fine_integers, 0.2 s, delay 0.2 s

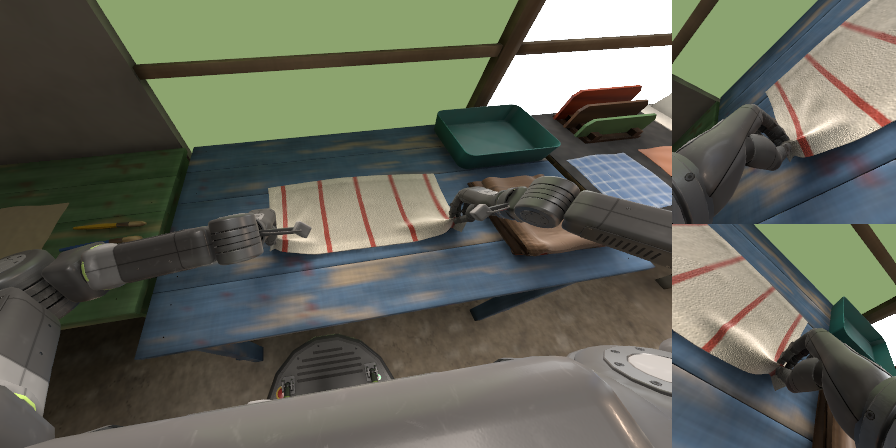R 407 -392 830, 0 0 -100, 100 8 1, 0, tips 17 46 122, 20 60 126, 4 55 124, -12 51 121, -28 53 109. L 408 100 830, 1 0 -100, -100 0 -1, 0, tips 16 -46 121, 17 -61 125, 4 -55 124, -12 -53 122, -28 -55 109. Base. Head -8 52. Camera 99 -12 1335, 55 -8 -83, -14 -99 1
40706,-39207,82976,21251,23136,106,0,1709,4615,12181,2035,5979,12613,417,5508,12413,-1243,5077,12145,-2806,5271,10914,40776,10037,82978,-22179,22115,-97,0,1555,-4563,12115,1671,-6075,12510,368,-5483,12351,-1220,-5264,12192,-2786,-5455,10941,0,0,0,-1386,9076

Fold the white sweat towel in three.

38467,-39251,81244,21257,23140,85,0,2072,7715,10276,1908,3418,11449,478,4577,11938,-1244,5071,12146,-2799,5268,10915,38489,10000,81338,-22199,22157,31,0,2073,-7492,10322,1993,-3690,11498,482,-4761,12010,-1221,-5259,12193,-2783,-5450,10942,0,-16,2,-1406,9076
